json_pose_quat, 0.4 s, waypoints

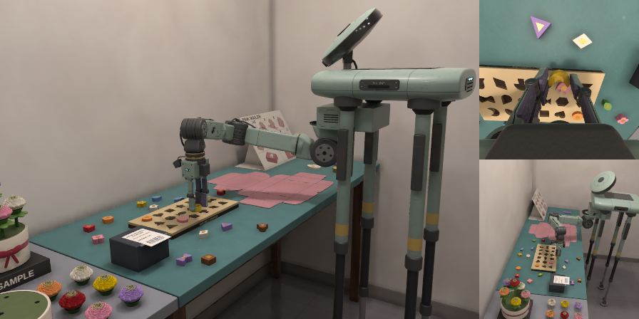R 476 470 890, 0 1 -100, -6 100 1, 38. Base. Camera -411 1501 1331, 56 -80 -22, -82 -56 -2
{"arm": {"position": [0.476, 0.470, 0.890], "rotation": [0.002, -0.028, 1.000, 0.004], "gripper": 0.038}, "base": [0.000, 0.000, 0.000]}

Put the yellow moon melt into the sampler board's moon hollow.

{"arm": {"position": [0.543, 0.388, 0.890], "rotation": [0.001, 0.289, 0.957, -0.001], "gripper": 0.034}}
